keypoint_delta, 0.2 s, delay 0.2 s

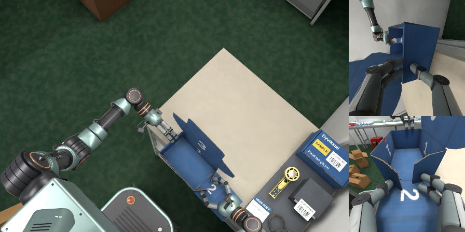R 147 1382 101, -60 45 66, 74 0 67, 55, tips 0 -38 146, 12 37 147, -12 31 146. L -9 1338 301, 68 38 -63, -26 92 28, 13, tips 0 16 146, 12 -15 147, -12 -14 146. Base. Camera 2234, 0 96 28, 100 0 0

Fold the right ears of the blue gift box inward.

R487503516506495510490495495t500507498i500493499m500497500 L499508499501491497495515504t500497499i500521491m500516494 B500500500
